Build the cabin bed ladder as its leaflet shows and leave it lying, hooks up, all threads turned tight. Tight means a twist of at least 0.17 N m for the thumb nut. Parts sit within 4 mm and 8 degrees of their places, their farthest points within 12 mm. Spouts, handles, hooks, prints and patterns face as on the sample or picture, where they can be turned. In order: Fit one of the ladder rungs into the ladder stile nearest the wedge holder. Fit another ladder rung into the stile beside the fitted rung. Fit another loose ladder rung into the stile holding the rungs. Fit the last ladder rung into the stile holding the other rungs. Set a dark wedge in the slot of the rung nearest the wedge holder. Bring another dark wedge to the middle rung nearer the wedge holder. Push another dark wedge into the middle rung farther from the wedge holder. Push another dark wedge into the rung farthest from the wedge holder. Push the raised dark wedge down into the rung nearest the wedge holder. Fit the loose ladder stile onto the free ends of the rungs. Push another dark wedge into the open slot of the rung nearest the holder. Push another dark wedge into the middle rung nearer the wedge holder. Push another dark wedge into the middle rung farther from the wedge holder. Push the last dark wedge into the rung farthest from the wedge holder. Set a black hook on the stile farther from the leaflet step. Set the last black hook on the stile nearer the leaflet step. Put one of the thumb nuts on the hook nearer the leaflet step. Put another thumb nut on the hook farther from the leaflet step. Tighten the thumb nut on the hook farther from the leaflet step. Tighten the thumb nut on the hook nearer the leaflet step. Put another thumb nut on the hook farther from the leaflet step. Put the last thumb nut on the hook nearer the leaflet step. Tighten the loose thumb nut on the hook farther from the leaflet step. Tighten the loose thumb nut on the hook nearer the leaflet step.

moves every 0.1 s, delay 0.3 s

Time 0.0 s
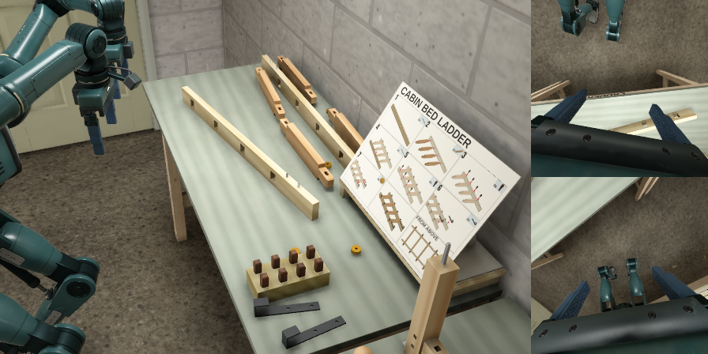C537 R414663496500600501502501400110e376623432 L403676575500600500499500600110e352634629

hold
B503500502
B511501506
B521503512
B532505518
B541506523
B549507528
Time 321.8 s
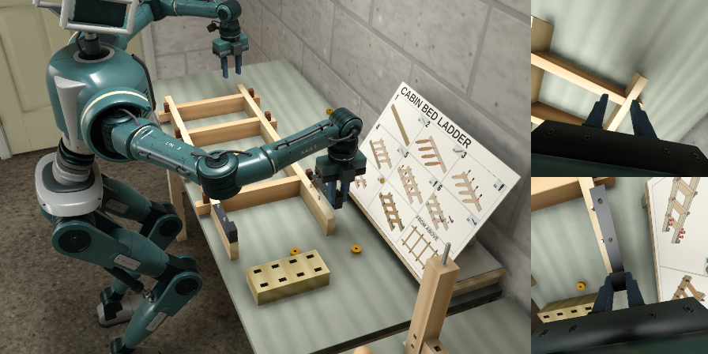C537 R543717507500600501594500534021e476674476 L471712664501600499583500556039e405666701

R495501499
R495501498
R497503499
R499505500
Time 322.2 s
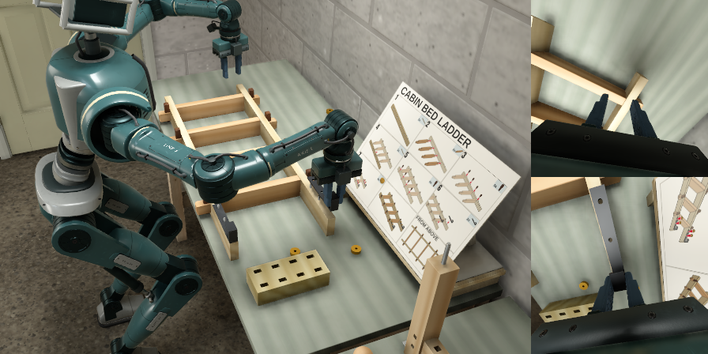C537 R541717506500600500594500535021e474674474 L471712664501600499583500556039e405666701

R499505500500500501500
R499505500
R500505500
R500505500
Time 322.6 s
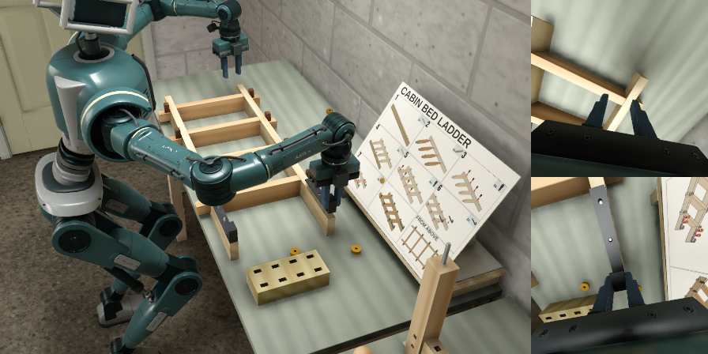C537 R540719506500600500594500535021e473675472 L471712664501600499583500556039e405666701

R500505500
R500505500
hold
hold
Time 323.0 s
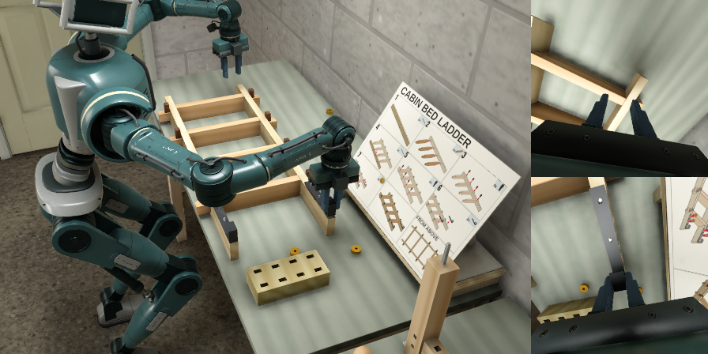C537 R540722505499600500594501535021e473675472 L471712664501600499583500556039e405666701

R500499500500500500519
R500500500
hold
hold
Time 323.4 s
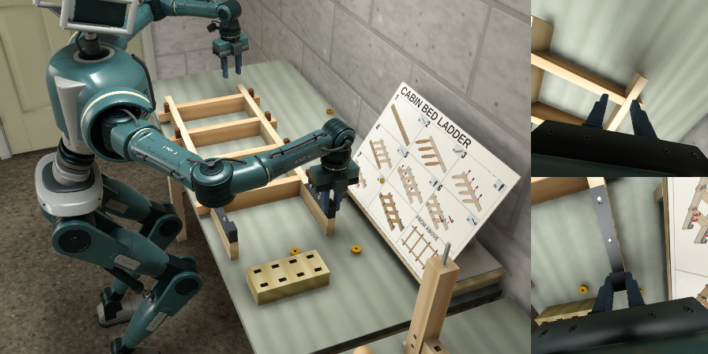C537 R540723505499600500594501535021e473676472 L471712664501600499583500556039e405666701

hold
hold
R500490503500500500505
R500480508
R502476522
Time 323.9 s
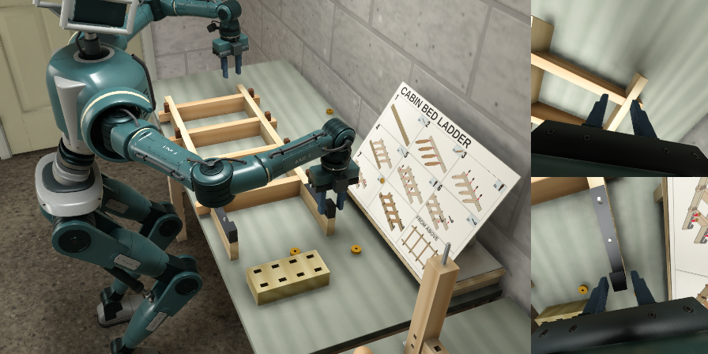C537 R540723505499600500594501535040e473676472 L471712664501600499583500556039e405666701

R503478535
R504485544
R504492548e517493527
R504497549
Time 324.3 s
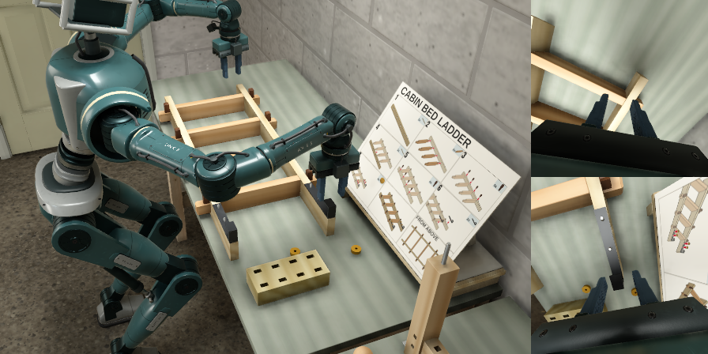C537 R540714512499600500594501535045e475674475 L471712664501600499583500556039e405666701

R504499549500500499500
R504501549
R504500549
R504500549
